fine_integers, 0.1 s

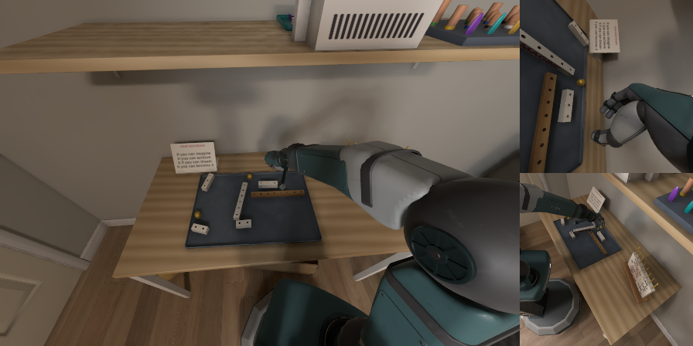R 482 346 919, 44 -14 -88, 30 95 0, 35, tips 15 22 125, 24 71 125, 6 72 125. Base. Head 26 49. Camera 11 207 1437, 60 28 -75, 43 -90 0
48212,34569,91901,4071,26281,-1048,3486,1525,2174,12456,2424,7131,12533,633,7190,12529,0,0,0,4453,8485

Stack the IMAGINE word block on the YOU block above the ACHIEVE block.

44393,38222,89565,2042,26066,-744,3465,1540,2158,12458,2424,7161,12532,629,7220,12525,6,0,1,4459,8485
